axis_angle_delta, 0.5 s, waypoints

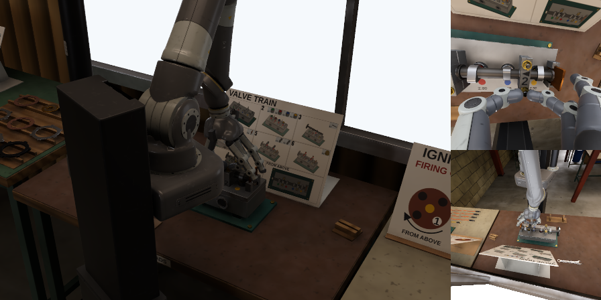R 370 169 159, 7 -16 -98, 39 -91 17, 6, tips 0 -17 158, 30 95 176, 0 12 160, -30 101 174. Base. Camera -540 -967 1078, 53 68 -51, 79 -62 0

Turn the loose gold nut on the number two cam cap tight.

position: 0.2 0.1 -0.1; rotation: 0.01 0.00 1.00 28.8; gripper: 1.2; thumb: 0.0 -0.4 0.0; index: 0.0 0.0 0.0; middle: 0.0 0.4 0.0; ring: 0.0 0.1 0.0
